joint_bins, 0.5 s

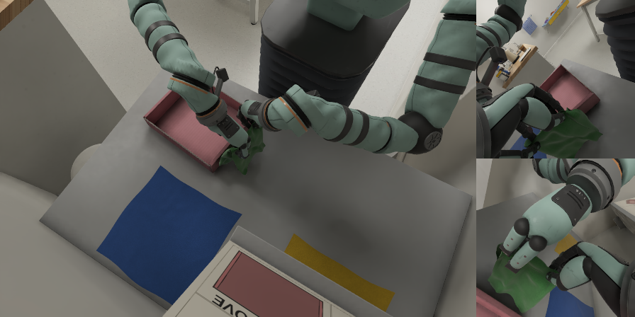R joints 63 36 -62 93 99 -65 -2, 457 5 954, 0 0 -100, 14 99 0, 0, tips 13 35 102, 17 47 105, 4 48 104. L joints 40 23 -36 107 95 -102 3, 386 4 954, -1 0 -100, 0 100 0, 0, tips 14 -36 103, 18 -47 105, 4 -47 104. Torso joints 315. Base. Camera 674 181 1598, -28 -23 -93, -57 82 -3

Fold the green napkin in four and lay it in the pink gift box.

115 152 135 139 139 128 109 0 128 128 128 128 128 128 128 128 128 137 106 115 109 109 138 128 2 128 128 128 128 128 128 128 128 128 128 128 128 128
